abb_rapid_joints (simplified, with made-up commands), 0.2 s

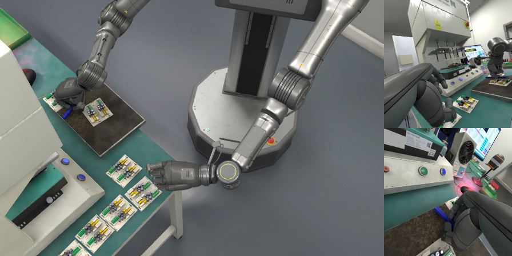R joints 9 42 100 4 -110 90, 502 -633 16, 0 -1 -100, -4 -100 1, 0, tips 21 43 128, 22 70 129, 7 52 88, -12 48 79, -25 46 71. L joints 60 -12 23 86 -57 -72, 712 -255 105, -16 -71 -69, -41 68 -60, 14, tips 20 -33 128, 21 -79 129, 7 -52 89, -12 -48 79, -26 -47 71. Torso joints 717. Camera 1240 -37 1329, -49 -10 -86, -21 98 1
T_ROB_R: MoveAbsJ [9.0,41.8,100.3,4.3,-109.9,89.7], v10, fine, tool0;
T_ROB_R: g_MoveTo 0.0;
T_ROB_R: Set_thumb [20.7,42.8,128.2];
T_ROB_R: Set_index [21.6,69.8,129.4];
T_ROB_R: Set_middle [7.5,51.6,88.3];
T_ROB_R: Set_ring [-11.6,47.8,78.9];
T_ROB_R: Set_little [-25.3,46.4,71.2];
T_ROB_L: MoveAbsJ [60.1,-12.0,23.2,85.8,-57.4,-72.3], v10, fine, tool0;
T_ROB_L: g_MoveTo 14.4;
T_ROB_L: Set_thumb [20.0,-33.2,127.7];
T_ROB_L: Set_index [20.8,-79.3,129.4];
T_ROB_L: Set_middle [7.2,-51.6,88.7];
T_ROB_L: Set_ring [-11.8,-47.9,78.7];
T_ROB_L: Set_little [-25.8,-46.9,71.0];
Set_torso [717.5];

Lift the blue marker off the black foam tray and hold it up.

T_ROB_R: MoveAbsJ [9.0,41.4,99.8,4.2,-109.6,89.5], v20, fine, tool0;
T_ROB_R: g_MoveTo 0.6;
T_ROB_R: Set_thumb [21.7,45.3,126.1];
T_ROB_R: Set_index [22.5,66.8,127.4];
T_ROB_R: Set_middle [7.5,51.6,84.7];
T_ROB_R: Set_ring [-11.6,47.8,75.3];
T_ROB_R: Set_little [-24.9,46.4,68.1];
T_ROB_L: MoveAbsJ [60.4,-12.0,22.7,86.0,-57.4,-72.5], v10, fine, tool0;
T_ROB_L: Set_thumb [20.0,-32.3,127.6];
T_ROB_L: Set_index [20.7,-79.4,129.4];
T_ROB_L: Set_middle [7.2,-52.0,88.6];
T_ROB_L: Set_ring [-11.8,-47.8,78.4];
T_ROB_L: Set_little [-25.5,-46.9,71.2];
